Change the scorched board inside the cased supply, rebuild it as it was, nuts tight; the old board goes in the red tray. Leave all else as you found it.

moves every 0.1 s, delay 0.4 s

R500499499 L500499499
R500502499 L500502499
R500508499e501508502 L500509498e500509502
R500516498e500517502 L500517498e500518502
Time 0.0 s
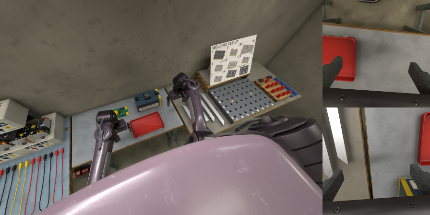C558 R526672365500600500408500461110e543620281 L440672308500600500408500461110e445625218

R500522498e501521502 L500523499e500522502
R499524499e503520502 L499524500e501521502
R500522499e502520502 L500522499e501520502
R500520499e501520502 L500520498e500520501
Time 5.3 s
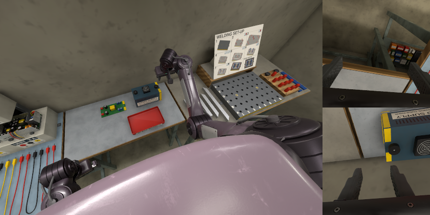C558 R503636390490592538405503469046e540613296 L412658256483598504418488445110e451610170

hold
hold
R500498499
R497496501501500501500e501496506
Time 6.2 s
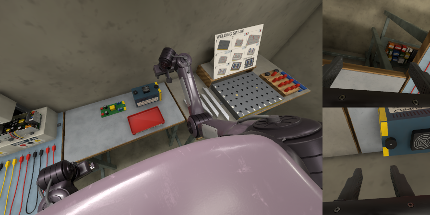C558 R501634391489591541405503468046e541613297 L411657255482598504417487445110e450609167

R467466506511494505500e509486519
R465466503510493505500e510483521
R464468499509492505500e511480522
R465472495508491505500e513478523
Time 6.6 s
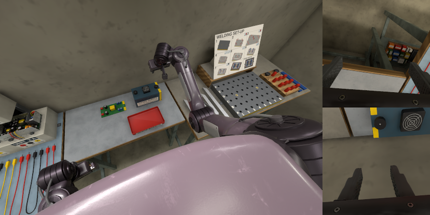C558 R492624395483585550407503464046e543610302 L411657255482598504417487445110e450609167

R467478491507491504500e515476522
R472485487504491503500e516474521
R478494484501491502500e517472520
R487503483498492500500e518472518
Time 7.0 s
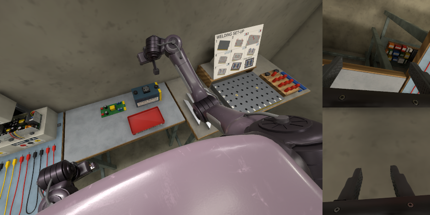C558 R476610396471575560411503454046e547602310 L411657255482598504417487445110e450609167

R497512482495493499500e519470516
R507519483492496497500e520469514
R519525484490499496500e520470511
R530529486488502495500e521469509
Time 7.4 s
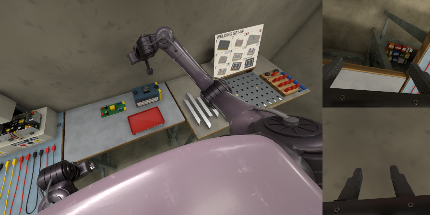C558 R465605391461571559418502443046e554591319 L411657255482598504417487445110e450609167

R539532487486504493500e522471506
R547531488485507493500e520470504
R553530487484510493500e520474501
R557527487484513492500e519478499
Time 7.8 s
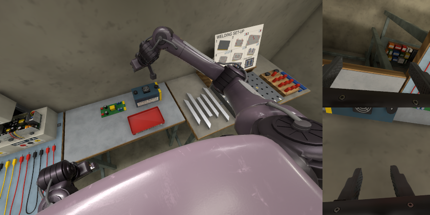C558 R469615384463579548420499440046e563578325 L411657255482598504417487445110e450609167

R558524486485514492500e517480498
R557520485485515493500e516481497
R554517484486516494500e515483496
R549514483488515495500e515485495
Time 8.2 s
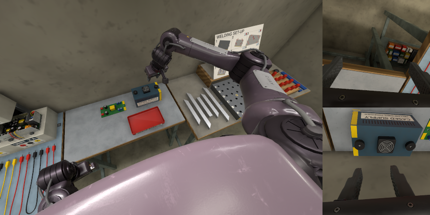C558 R491629379477592532413495451046e573566327 L411657255482598504417487445110e450609167

R543511483489514495500e511488496
R536507485491513496500e508491497
R529505487493510496500e508493496
R522504489494508497500e504495498
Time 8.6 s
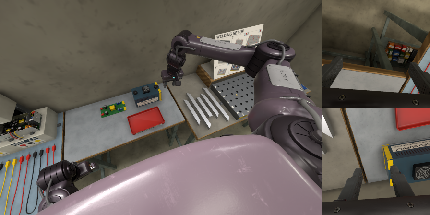C558 R515638373491599515404496474046e581558325 L411657255482598504417487445110e450609167

R514502492496506498500e503497498
R507500495498503499500
R502500497
hold
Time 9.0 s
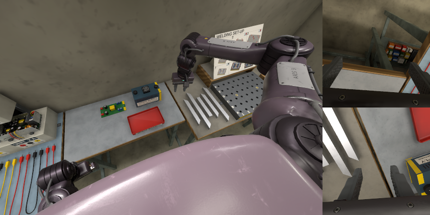C558 R530641367499600503400499492046e587553322 L411657255482598504417487445110e449609167

hold
hold
R500499499 B504504503
B512512511
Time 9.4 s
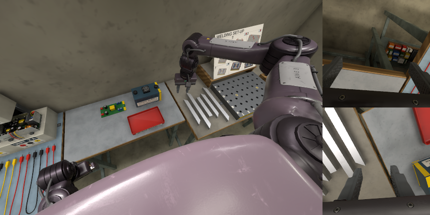C558 R533642365500600500400500496046e588552322 L411657255482598504417487445110e449609167

B522522520
B531531528
B537538534
B540542537
B541542538
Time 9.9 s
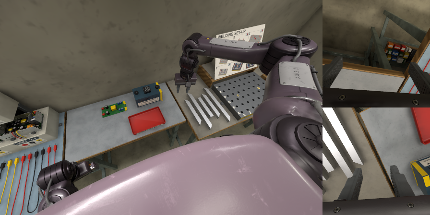C558 R532642366499600500400499496046e585552323 L410657255481598504417486445110e447609168

B538539535
B532533530
B524524522
B514514513
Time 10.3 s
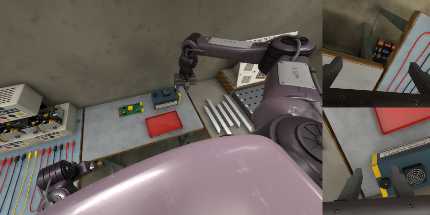C558 R532642365500600500400500496046e587552322 L410657255482598503417487445110e450609167

hold
hold
hold
hold
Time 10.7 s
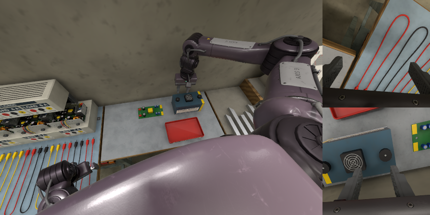C558 R534641365501600500400501496046e591552321 L412657254482598504417487445110e452609166

hold
L496501501
hold
hold
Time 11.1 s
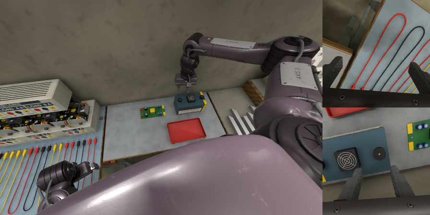C558 R533641365500600500400500496046e588552322 L411657255481598504417487445110e449609167

hold
hold
R498507493
R495517489
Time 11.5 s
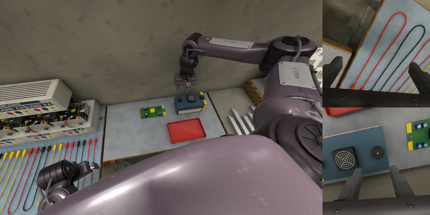C558 R533642365500600500400500496046e588552322 L411657255482598503417487445110e450609167

R496526491
R499531496
R501529498
R500523499
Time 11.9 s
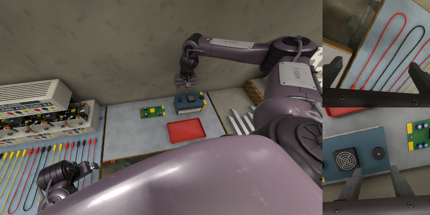C558 R532643365500600500400500496046e588553322 L411657255482598504417487445110e449609167

R500517499
R500511499
R500505498
R499501499
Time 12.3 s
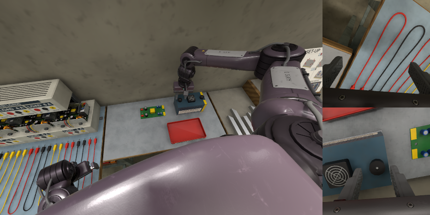C558 R532655362500600500400500496046e586558322 L411657255482598504417487445110e449609167

hold
hold
R500499499500500500472
hold
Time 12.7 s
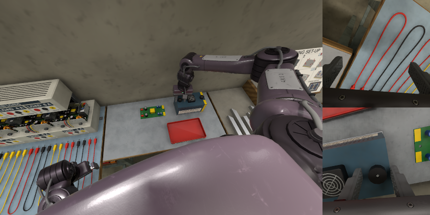C558 R532661362500600500400500496046e585560322 L411657255482598504417487445110e449609167

hold
hold
hold
hold
R501499499500496500500
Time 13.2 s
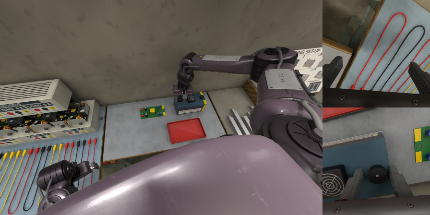C558 R532661363500600500400500496036e585560323 L411657255482598504417487445110e449609167

R501499499500478500500e496494503
R501499499500458500500
R501499499500448500500
R501499499500446500500
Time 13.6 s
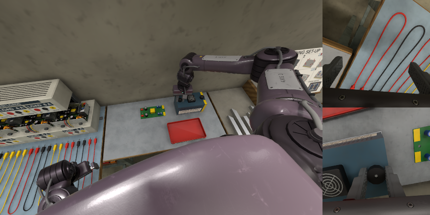C558 R532661362500600500400500495029e585560323 L411657255482598504417487445110e450609167

R501499499501446500500
R501499499501447500500e495490504
R501499499500447500500
R501499499500447500500
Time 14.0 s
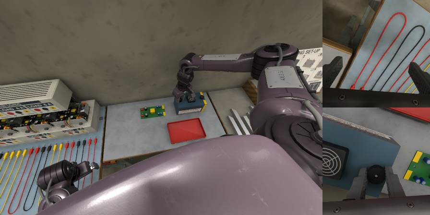C558 R532662363500600500422500438029e584558323 L411657255482598504417487445110e450609167

R501499499501447500500
R501499499501447500500
R501499498501447500500e495490503
R501499498501447500500
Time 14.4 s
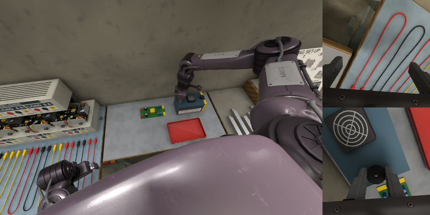C558 R532661363500600500491500400029e583554324 L411657255482598504417487445110e450609167

R501499498501447500500e497496501
R501499498501446500500
R501499498501446500500e499499501
R501499498500447500500
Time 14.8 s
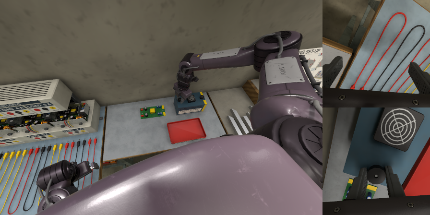C558 R532661362500600500565500424029e582551325 L411657255482598504417487445110e450609167

R501499498500447500500e499501501
R501499498500446500500
R501499498500447500500e500502501
R501499498500447500500
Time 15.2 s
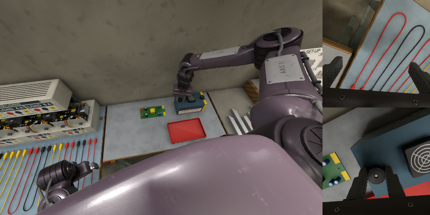C558 R532661362500600500600500495029e581549325 L411657255482598504417487445110e450609167

R501499498500447500500e499501501
R501499498500446500500
R501499498500446500500e499501501
R501499498500447500500e500502501
